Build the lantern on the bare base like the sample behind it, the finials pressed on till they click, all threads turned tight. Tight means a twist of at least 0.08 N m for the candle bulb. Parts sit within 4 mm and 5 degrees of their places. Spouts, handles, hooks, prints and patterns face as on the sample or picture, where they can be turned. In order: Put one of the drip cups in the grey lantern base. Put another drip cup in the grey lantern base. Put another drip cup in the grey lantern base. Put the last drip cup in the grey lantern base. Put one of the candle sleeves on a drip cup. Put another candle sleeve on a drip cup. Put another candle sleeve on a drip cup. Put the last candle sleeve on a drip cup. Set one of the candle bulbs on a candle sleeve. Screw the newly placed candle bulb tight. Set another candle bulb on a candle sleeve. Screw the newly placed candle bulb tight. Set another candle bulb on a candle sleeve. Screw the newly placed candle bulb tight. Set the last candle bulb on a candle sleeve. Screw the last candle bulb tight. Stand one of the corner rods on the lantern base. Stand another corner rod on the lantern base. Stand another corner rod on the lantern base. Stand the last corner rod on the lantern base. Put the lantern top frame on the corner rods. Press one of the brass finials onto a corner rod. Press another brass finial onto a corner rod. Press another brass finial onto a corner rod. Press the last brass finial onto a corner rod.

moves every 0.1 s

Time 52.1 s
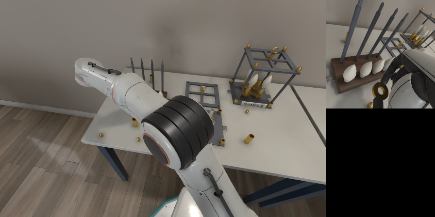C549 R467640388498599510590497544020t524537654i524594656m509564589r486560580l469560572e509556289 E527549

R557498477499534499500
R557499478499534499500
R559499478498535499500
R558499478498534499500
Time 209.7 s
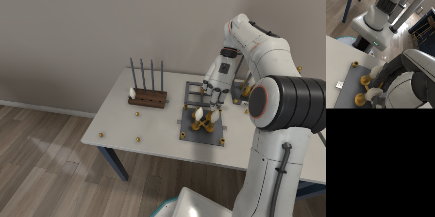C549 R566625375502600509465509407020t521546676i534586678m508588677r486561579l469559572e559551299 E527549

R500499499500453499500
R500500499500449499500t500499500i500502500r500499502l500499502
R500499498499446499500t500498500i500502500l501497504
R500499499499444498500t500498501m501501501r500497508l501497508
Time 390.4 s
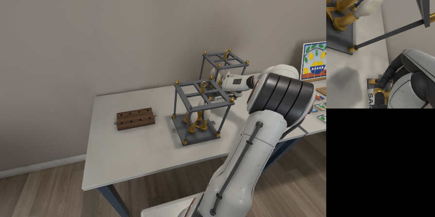C542 R601642434516588545411494544002t524549654i526580657m509563590r486559581l469559573e566552317 E486543

R491469477499511501500
R491469477499512501500
R490469477499512500500m500500499r500502499
R488470478499513500500
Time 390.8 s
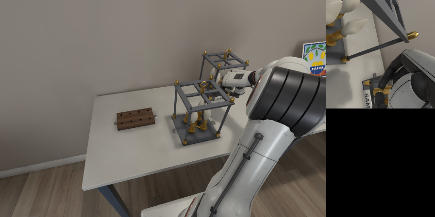C542 R597629424524588541420493560002t524549654i526580657m509564589r486561580l469559572e555542303 E486543

R488471478499514501500
R487471478499515500500
R486471479499516500500
R484471480499517499500
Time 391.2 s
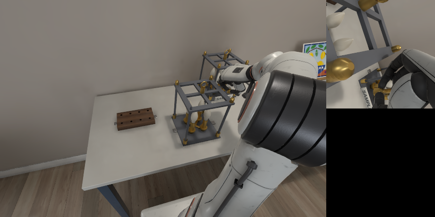C542 R592617414532589533437493578002t524549654i526580657m509564589r486561579l469559572e543535288 E486543

R484472479499517499500
R482472479499517499500
R482473479499518500500
R481476480499517500500
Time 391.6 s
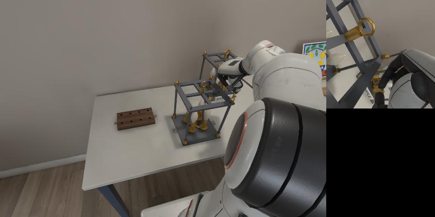C542 R586607406539589525457494590002t524549654i526580657m509564589r486561579l469559572e533533272 E486543

R480478480499516500500
R479482479499515499500
R478485479499514499500
R476488479499514500500
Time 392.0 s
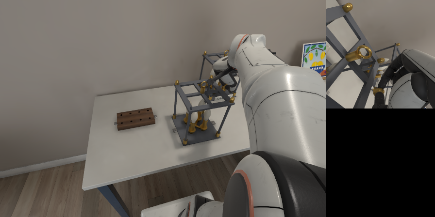C542 R576598396545588514481494598002t524549654i526580657m509564589r486561579l469559572e528534258 E486543

R474489479499514500500
R473491479499514500500
R472492479499514500500
R471493479499514500500
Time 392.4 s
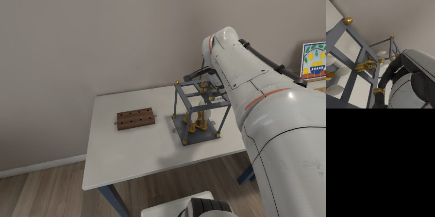C542 R566594387547588506498494600002t524549654i526580657m509564589r486561579l469559572e530537248 E486543

R470493479499514499500
R470495479498513499500
R469497481498513500500
R468498481498514500500
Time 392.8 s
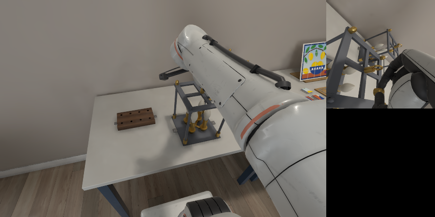C542 R551591377548587497520492598002t524549654i526580657m509564589r486561579l469559572e538538244 E486543

R467500482498513500500
R468504482497513500500
R469508483497513500500
R474513486497511500500
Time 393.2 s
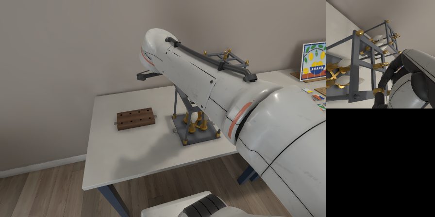C542 R538593369547587488538492592002t524549654i526580657m509564589r486561579l469559572e543536250 E486543

R481518489497509501500
R490514493497506501500
hold
hold
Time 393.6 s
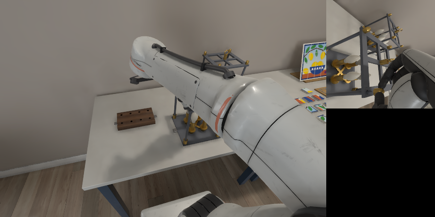C542 R534597367546587484544494590002t524549654i526580657m509564589r486561579l469559572e543535255 E486543

hold
hold
hold
R500501500t502509496i501492496
R501502501
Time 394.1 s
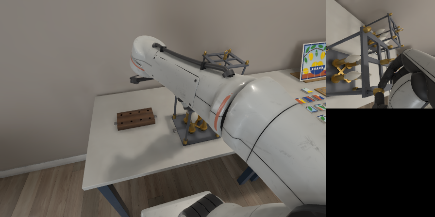C542 R534597367546587483544495590002t524549654i526580657m509564589r486561579l469559572e542535255 E486543

hold
hold
hold
R501502500
R502505500
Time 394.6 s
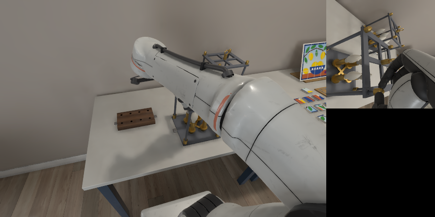C542 R534599367546587483544495590002t525549654i526580657m509564589r486561579l469559572e542535255 E486543

R502507500
R501507500501500501500
R500509500
R500511499
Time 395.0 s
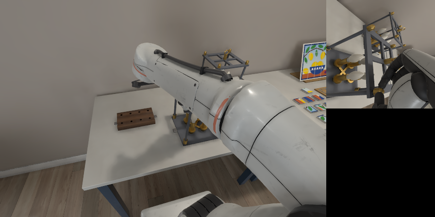C542 R534602367545588483544495590002t525549655i526580657m509564589r486561579l469559572e542535255 E486543

R500508499
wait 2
Rt502507497i501494497
Rt500502499i500498499
Rt500499500i500501500
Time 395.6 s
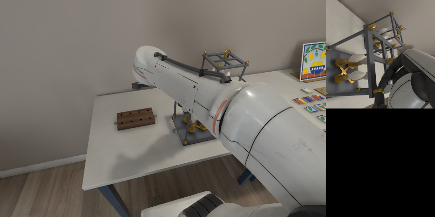C542 R534603367545588483544494590003t524549654i526581657m509564589r486561579l469559572e542535255 E486543

R501501500t500498500i500501500
R501501500t500498500i500502500
Rt501498500i500502500
Rt500494500i499507500m500499503r500499502l500499502
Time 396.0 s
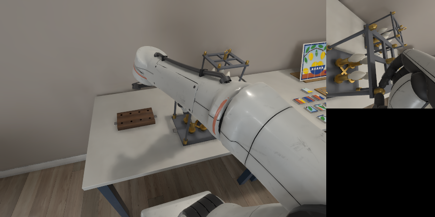C542 R534604367545588483544494590006t524546654i526583657m509564589r486561579l469559572e542535255 E486543

Rt500492500i499510500m500499508
Rt500495501i499508500m500497511r500497508l501497507
Rt500499501m500498510r500498505l501498505
Rt500501500m500500508r500496506l502497505
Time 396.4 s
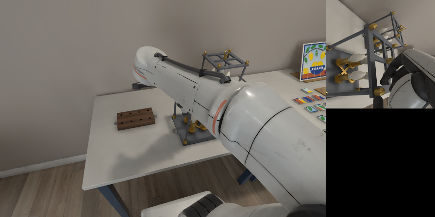C542 R534604367545588483544494590016t524540655i525593657m509561600r486558586l469556578e542535255 E486543

Rm500501505r500497505l501499506
R501498500
R501488500501504502500r500500503l500501504
R502477500503509506500m500500501r500501502
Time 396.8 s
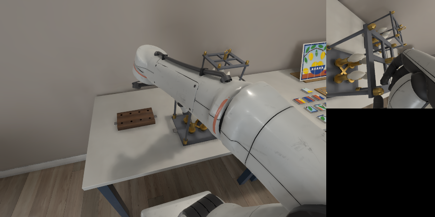C542 R534602367544588483546494589016t524540654i525593657m509562605r486555591l470555584e542535255 E486543

R503472499508518511500
R505474497513526516500r500501502
R503481493516530517500
R501491489517530515500
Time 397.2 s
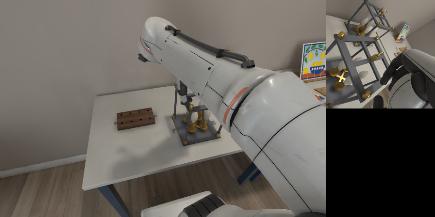C542 R534592366518598489575494566016t524540654i525593657m509562605r486557594l470556585e542536252 E486543

R501506490515525511500
R501516493512519507500
R500513497506510503500
hold
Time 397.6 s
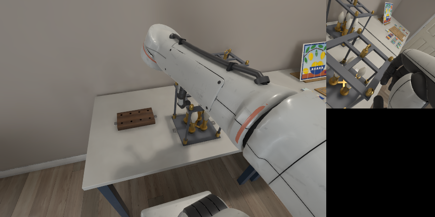C542 R533596364505600504591494541016t524540654i525593657m509562605r486557594l470556585e544537248 E486543

hold
R501507507499500500500
R502513512
R501517509
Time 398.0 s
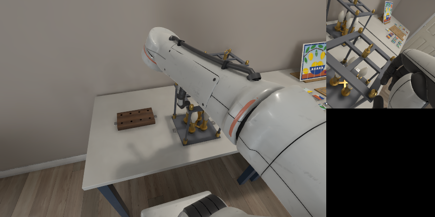C542 R533598366505600504591494541016t524540654i525593657m509562605r486557594l470556585e542536251 E486543

R500517503
R500511500500500500500
hold
hold
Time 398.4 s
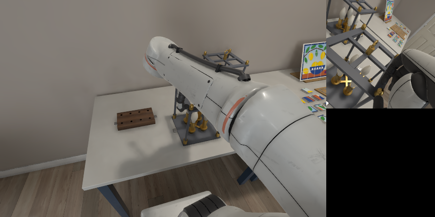C542 R534604367505600503591495541016t524540654i525593657m509562605r486557594l470556585e542536252 E486543

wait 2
Rt500503500i500497500
R501501500t500505500i500495500
Ri500495500
Ri501495500
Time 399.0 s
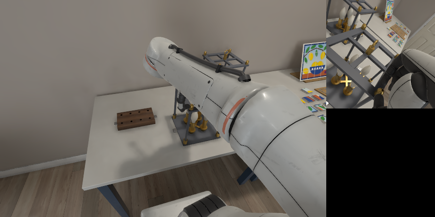C542 R534604367505600503591495541010t524545654i525589657m509562605r486557594l470556585e542536252 E486543

Rt500502500i501494500
Rt500502500i501494500
R500501500t500503500i500494500
Rt500503500i500494500
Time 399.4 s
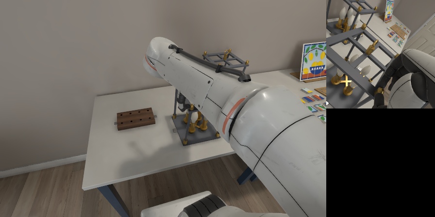C542 R534604367505600503591495541004t524547655i526583657m509562605r486557594l470556585e542536252 E486543

R500501500t500500499i500498499
Rt501503498i501496497m500500498r500501498l500500498
Rt501507497i502493496m500499495r500500496l501500496
Rt501509497i501492496r500500496l501501496
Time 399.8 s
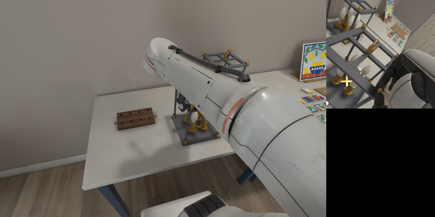C542 R534604367505600503591495541002t525547654i526580656m509561602r486557591l470556582e542536252 E486543

Rt501510496i501491495m500500495r500500496l501501496
Rt502518492i503484490m500500495r500500496l501501497
R501500500t503524488i505478486r500500496l500501497
R501502500m500500496r499501496l500501497
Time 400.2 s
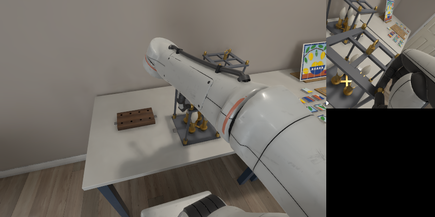C542 R534604367505600503591495541001t524548654i526580656m509561597r486557587l470557578e542536252 E486543

R501504500t503526487i505476486m500500496r499501496l500501497
R501506500m500500496r500501496l500501497
R500509500m500501496r500501496l500501497
R500512500l500501497
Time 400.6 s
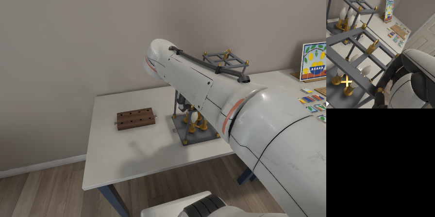C542 R534605367505600504591494541001t524548654i526580656m509561592r486558582l469559574e542536252 E486543

R500514499m500502498r499502498
R500517499
R500519499
Rm500501499r500502499
hold
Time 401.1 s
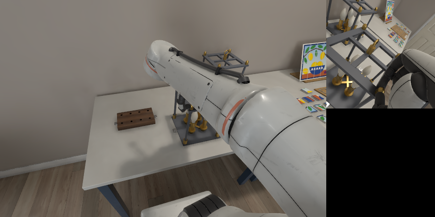C542 R534605368504600505591494541003t524548652i526581655m509563589r486560580l469559572e542536252 E486543

R501513499
R501508499
R500504499
R500501499
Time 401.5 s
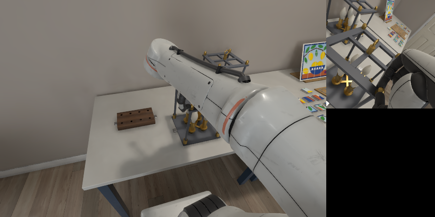C542 R534605367504600503591495541003t524548653i526581656m509564589r486561579l469559572e542536252 E486543

hold
hold
hold
Rt502513494i503487493
Rt500500499i500499500
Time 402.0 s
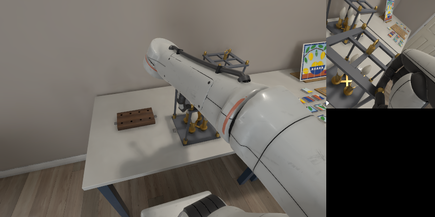C542 R534605367504600503591495541003t524549654i526581657m509564589r486561579l469559572e542536252 E486543

Rt500499500i499501500
Rt500498500i499502500
Rt500498500i499502500
Rt500497500i500503500
